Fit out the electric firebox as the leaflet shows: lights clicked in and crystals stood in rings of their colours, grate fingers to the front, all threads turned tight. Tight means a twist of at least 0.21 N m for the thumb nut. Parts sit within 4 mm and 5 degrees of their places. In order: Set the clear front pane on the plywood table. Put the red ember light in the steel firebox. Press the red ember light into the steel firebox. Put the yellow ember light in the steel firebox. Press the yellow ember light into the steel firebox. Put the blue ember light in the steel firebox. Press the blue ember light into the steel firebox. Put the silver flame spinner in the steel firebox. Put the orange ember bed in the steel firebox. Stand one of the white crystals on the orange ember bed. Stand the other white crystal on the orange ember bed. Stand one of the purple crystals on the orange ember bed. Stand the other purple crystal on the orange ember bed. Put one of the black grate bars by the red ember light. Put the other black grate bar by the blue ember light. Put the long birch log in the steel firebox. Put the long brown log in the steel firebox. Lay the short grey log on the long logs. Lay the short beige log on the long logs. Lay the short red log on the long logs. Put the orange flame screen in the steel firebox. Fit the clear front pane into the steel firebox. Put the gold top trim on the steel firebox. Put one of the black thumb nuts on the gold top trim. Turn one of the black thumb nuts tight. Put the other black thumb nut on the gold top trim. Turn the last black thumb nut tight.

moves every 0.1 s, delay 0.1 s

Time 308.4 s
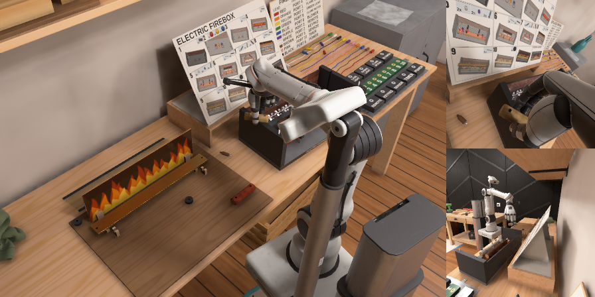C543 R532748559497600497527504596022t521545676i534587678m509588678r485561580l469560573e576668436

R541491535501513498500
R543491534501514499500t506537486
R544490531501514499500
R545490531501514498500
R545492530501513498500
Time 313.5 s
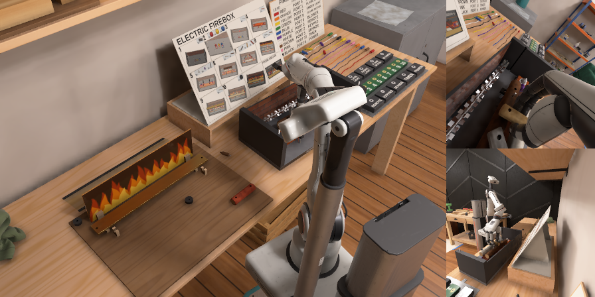C543 R585770597499600500577501564025t521543677i534589679m509589678r485561580l469560573e569673474

Rt500498500i500502500m500502500
Rt500495499i500506499m500506499r500499502l500499502
Rt500494500m500506500r500500505l500500504
Rt500496500m500503500r500497508l500498505
Rt500499500r500499505l502497508
R500498500r501496506
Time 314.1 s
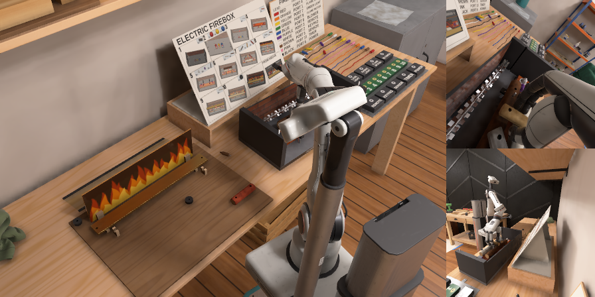C543 R585770597499600500577501564038t521537677i534595678m509596678r485560584l468559576e569673474

R500491500r501497505l501498504
R499482499r500498505l500500503
R498471497500501500500l500500502
R497463494500502500500
R493456489500505500500r500501501
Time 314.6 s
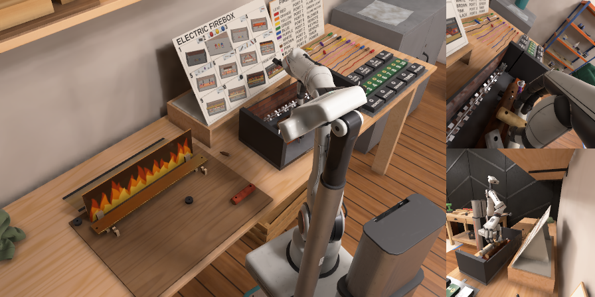C543 R585763597499600500578501563037t521537676i534595678m509595678r486556592l469556584e569672472

R487456482499508501500r500501501
R480462473499512500500
R476473467499515500500
R473484463499516500500
R472493461498517501500
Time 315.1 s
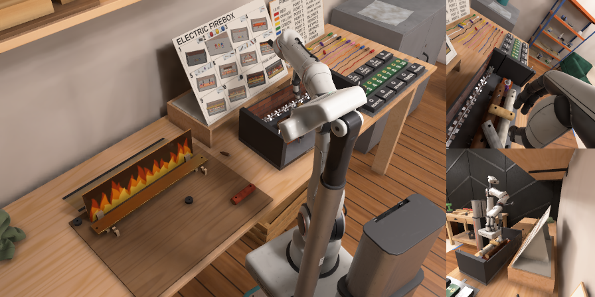C543 R577743586499600502588500548037t521537676i534595678m509595678r486557594l469556584e568670463

R472501461498517501500
R471504460498518501500
R472505461498518500500
R471506461497518501500
R472506461497517501500
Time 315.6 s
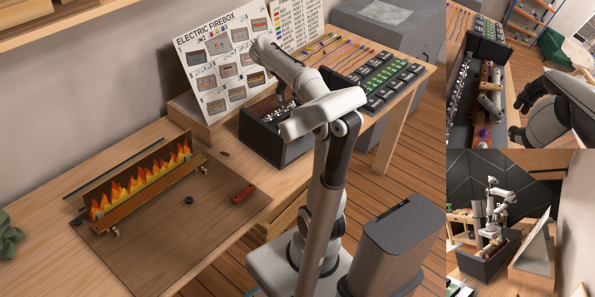C543 R561742564499600503599501516037t521537676i534595678m509595678r486557594l469556584e567669456

R473505461498517501500
R472505460498518501500
R472505461498517501500
R472506461498517501500
R472506461498518501500
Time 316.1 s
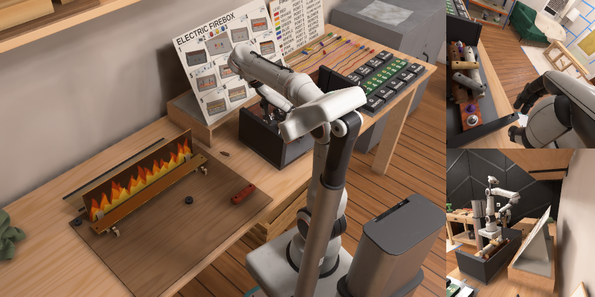C543 R546745543498600504599502484037t521537676i534595678m509595678r486557594l469556584e566669453

R472506461498518502500
R473506461498517502500
R473509461498517501500
R473514462498518501500
R474522464498517501500
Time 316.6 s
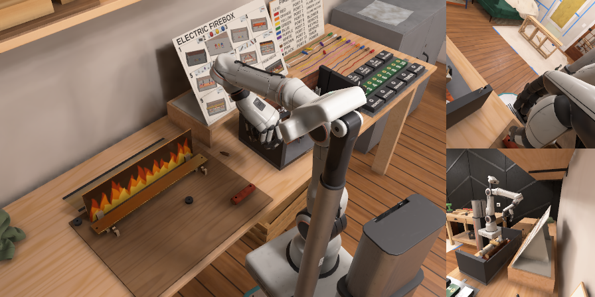C543 R531748522498600504588504452037t521537676i534595678m509595678r486557594l469556584e565668452

R477530467498515502500
R481539472499512502500
R486544479499509502500
R491545486499506502500
R496543492499504502500
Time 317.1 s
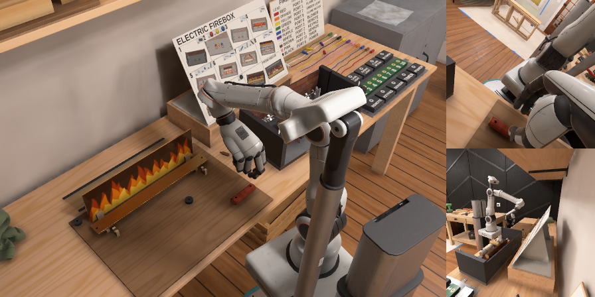C543 R519766506499600505573504432037t521537676i534595678m509595678r486557594l469556584e562669454

R499536496
R501527499
R502515500
hold
hold
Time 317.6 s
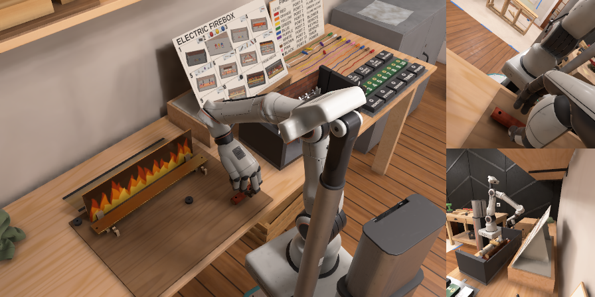C543 R518783504498600504570504429037t521537676i534595678m509595678r486557594l469556584e557670458

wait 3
R501500500
hold
hold
R501505500t500501500i500499500m500499500
R501510500t500504500i499498500m500498500r500500499
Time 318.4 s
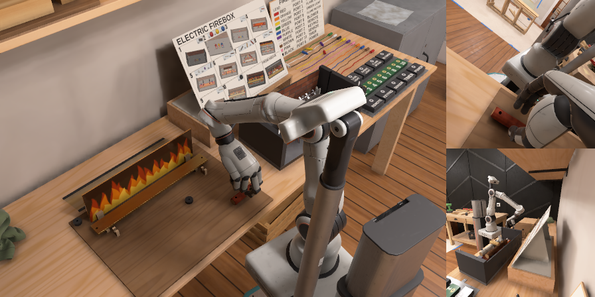C543 R518784504497600504570505429037t521537676i534595678m509595678r486557594l469556584e557670458

R502511500t500501500i500499500m500499500r500500501
R502510500t500505499i499498499m500497499r500500499
R501511500t500499500i500501500m500501500r500500501
R500511500
R500511500i500501501
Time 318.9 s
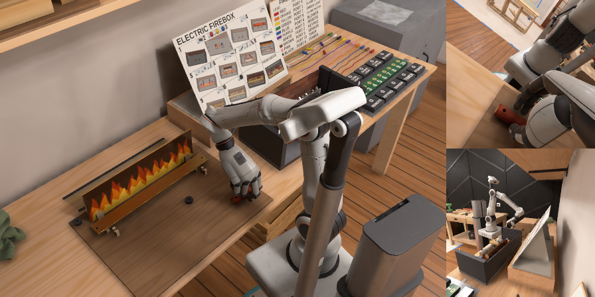C543 R518790504498600504570504429032t521541676i533594677m509593677r486557594l469556584e555671460

R501509500
R501506500
hold
hold
Rt500504500i500495500m500496500
hold
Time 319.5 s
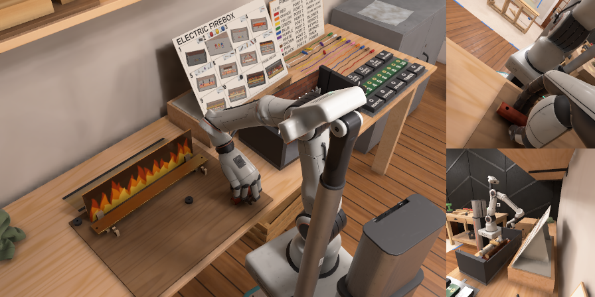C543 R518793504498600504570504429034t521539676i533594678m509594678r486557594l469556584e554671461

Rt500504500i500495500m500496500
Rt500503500i500494500m500496500
Rt500498500m500495500
Ri500497500m499500500
Rt501513497i499494498m499495498r500500498l501500499
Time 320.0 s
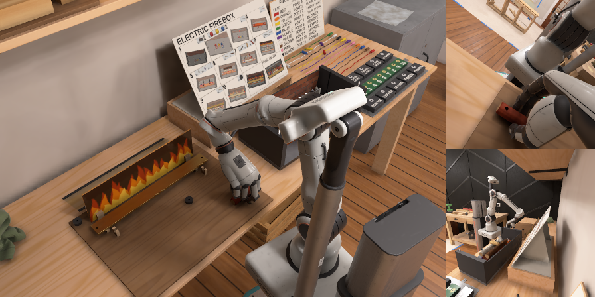C543 R518793504498600504570504429026t521541677i534588679m509588678r486557594l469556584e554671461

Rt503529491i498489495m499491495r500500496l501501496
Rt504538487i497483494m499484493r500500496
Rt504535487i497482494r500500496l501501496
R500497500m499483493r500500496l501501497
R500490500r500500496l501501497
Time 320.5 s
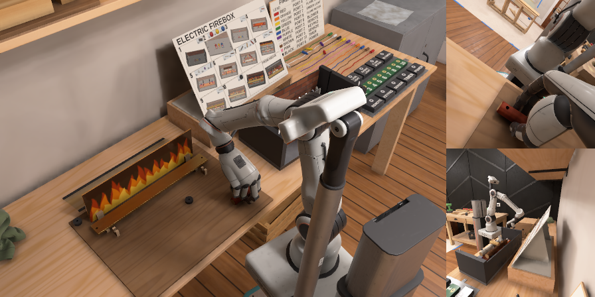C543 R518793504498600504570504429022t522545676i533588678m508588677r486557589l470557580e554671461

R501482500r500501496l500501497
R501475500r500501496l500501497
R501466501500499500500
R503456502500498500500t503533488r499501496l500501497
R506449506500496500500
